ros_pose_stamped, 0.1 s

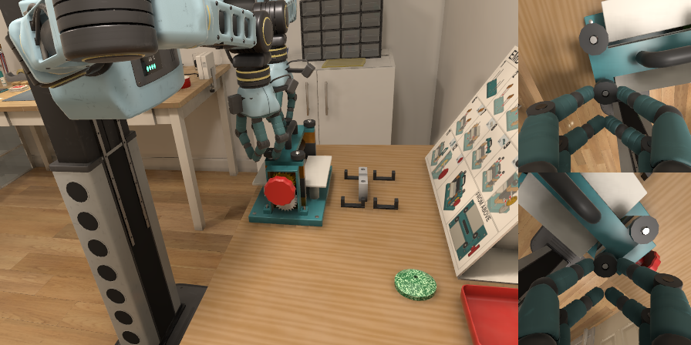R 353 -101 946, 0 0 -100, 73 -69 0, 21, tips 19 -18 131, 19 19 131, -19 8 128, -19 -9 128. L 348 86 946, 0 0 -100, -21 -98 0, 21, tips 19 19 130, 19 -18 130, -19 -6 126, -19 6 126. Base. Camera 546 -757 1257, -26 85 -46, 96 24 -10
right_pose: {position: {x: 0.3528, y: -0.1010, z: 0.9460}, orientation: {x: 0.918, y: 0.396, z: 0.000, w: 0.001}}
right_gripper: {position: 0.0210}
right_thumb: {thumb_x: 0.0186, thumb_y: -0.0178, thumb_z: 0.1310}
right_index: {index_x: 0.0186, index_y: 0.0194, index_z: 0.1313}
right_middle: {middle_x: -0.0186, middle_y: 0.0078, middle_z: 0.1277}
right_ring: {ring_x: -0.0186, ring_y: -0.0088, ring_z: 0.1278}
left_pose: {position: {x: 0.3478, y: 0.0861, z: 0.9455}, orientation: {x: -0.994, y: 0.107, z: 0.001, w: 0.002}}
left_gripper: {position: 0.0210}
left_thumb: {thumb_x: 0.0186, thumb_y: 0.0193, thumb_z: 0.1302}
left_index: {index_x: 0.0186, index_y: -0.0179, index_z: 0.1304}
left_middle: {middle_x: -0.0186, middle_y: -0.0058, middle_z: 0.1263}
left_ring: {ring_x: -0.0186, ring_y: 0.0061, ring_z: 0.1263}
base: {forward: 0.0000, left: 0.0000, turn_left: 0.000}

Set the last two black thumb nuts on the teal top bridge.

right_pose: {position: {x: 0.3474, y: -0.0911, z: 0.9456}, orientation: {x: 0.996, y: 0.093, z: -0.001, w: 0.001}}
right_gripper: {position: 0.0063}
right_thumb: {thumb_x: 0.0188, thumb_y: -0.0109, thumb_z: 0.1290}
right_index: {index_x: 0.0186, index_y: 0.0065, index_z: 0.1273}
right_middle: {middle_x: -0.0186, middle_y: 0.0072, middle_z: 0.1274}
right_ring: {ring_x: -0.0186, ring_y: -0.0078, ring_z: 0.1276}
left_pose: {position: {x: 0.3540, y: 0.0963, z: 0.9451}, orientation: {x: -0.913, y: 0.409, z: 0.001, w: 0.002}}
left_gripper: {position: 0.0065}
left_thumb: {thumb_x: 0.0185, thumb_y: 0.0057, thumb_z: 0.1251}
left_index: {index_x: 0.0186, index_y: 0.0026, index_z: 0.1217}
left_middle: {middle_x: -0.0186, middle_y: 0.0018, middle_z: 0.1227}
left_ring: {ring_x: -0.0186, ring_y: -0.0008, ring_z: 0.1226}
base: {forward: 0.0001, left: 0.0001, turn_left: 0.000}
